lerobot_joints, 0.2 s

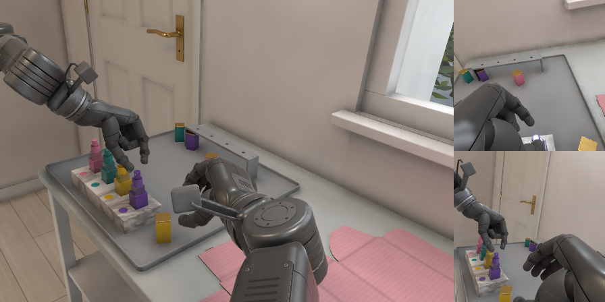R joints 57 78 -54 114 148 -38 -41, 431 -185 158, -9 71 -70, 66 57 50, 36, tips 15 21 124, 21 72 125, 4 72 125, -12 73 122, -28 75 109. L joints 98 34 -89 130 45 -84 121, 460 18 132, 13 -43 -89, -97 -26 -2, 11, tips 15 -29 124, 15 -65 126, 7 -44 72, -10 -41 65, -22 -40 58. Torso joints 185. Base. Camera 149 -551 472, 62 65 -44, 74 -68 5
{"right_j1.pos": 56.9, "right_j2.pos": 77.8, "right_j3.pos": -53.8, "right_j4.pos": 114.3, "right_j5.pos": 147.5, "right_j6.pos": -38.3, "right_j7.pos": -40.6, "right_grip.pos": 38, "right_thumb_x.pos": 15.0, "right_thumb_y.pos": 20.9, "right_thumb_z.pos": 124.5, "right_index_x.pos": 21.0, "right_index_y.pos": 72.4, "right_index_z.pos": 125.4, "right_middle_x.pos": 4.1, "right_middle_y.pos": 72.3, "right_middle_z.pos": 125.4, "right_ring_x.pos": -12.4, "right_ring_y.pos": 73.0, "right_ring_z.pos": 121.7, "right_little_x.pos": -27.6, "right_little_y.pos": 74.8, "right_little_z.pos": 109.4, "left_j1.pos": 98.3, "left_j2.pos": 34.4, "left_j3.pos": -88.8, "left_j4.pos": 129.8, "left_j5.pos": 45.0, "left_j6.pos": -83.6, "left_j7.pos": 121.4, "left_grip.pos": 11, "left_thumb_x.pos": 15.3, "left_thumb_y.pos": -28.5, "left_thumb_z.pos": 124.3, "left_index_x.pos": 15.2, "left_index_y.pos": -65.0, "left_index_z.pos": 125.6, "left_middle_x.pos": 6.5, "left_middle_y.pos": -43.9, "left_middle_z.pos": 72.4, "left_ring_x.pos": -9.7, "left_ring_y.pos": -41.4, "left_ring_z.pos": 64.5, "left_little_x.pos": -21.9, "left_little_y.pos": -40.3, "left_little_z.pos": 58.1, "t1.pos": 184.9, "forward.pos": 0.0, "left.pos": 0.0, "turn_left.pos": 0.0}

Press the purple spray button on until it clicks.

{"right_j1.pos": 57.1, "right_j2.pos": 77.9, "right_j3.pos": -53.7, "right_j4.pos": 114.4, "right_j5.pos": 147.5, "right_j6.pos": -38.3, "right_j7.pos": -40.4, "right_grip.pos": 38, "right_thumb_x.pos": 15.1, "right_thumb_y.pos": 20.5, "right_thumb_z.pos": 124.5, "right_index_x.pos": 20.9, "right_index_y.pos": 71.9, "right_index_z.pos": 125.7, "right_middle_x.pos": 4.1, "right_middle_y.pos": 72.3, "right_middle_z.pos": 125.4, "right_ring_x.pos": -12.5, "right_ring_y.pos": 72.9, "right_ring_z.pos": 121.8, "right_little_x.pos": -27.5, "right_little_y.pos": 75.1, "right_little_z.pos": 109.4, "left_j1.pos": 103.9, "left_j2.pos": 29.8, "left_j3.pos": -90.0, "left_j4.pos": 127.5, "left_j5.pos": 47.9, "left_j6.pos": -89.8, "left_j7.pos": 117.6, "left_grip.pos": 11, "left_thumb_x.pos": 15.5, "left_thumb_y.pos": -28.2, "left_thumb_z.pos": 124.1, "left_index_x.pos": 15.1, "left_index_y.pos": -64.7, "left_index_z.pos": 125.5, "left_middle_x.pos": 6.5, "left_middle_y.pos": -43.9, "left_middle_z.pos": 74.4, "left_ring_x.pos": -9.7, "left_ring_y.pos": -40.4, "left_ring_z.pos": 65.0, "left_little_x.pos": -20.9, "left_little_y.pos": -39.3, "left_little_z.pos": 59.1, "t1.pos": 183.7, "forward.pos": 0.0, "left.pos": 0.0, "turn_left.pos": 0.0}
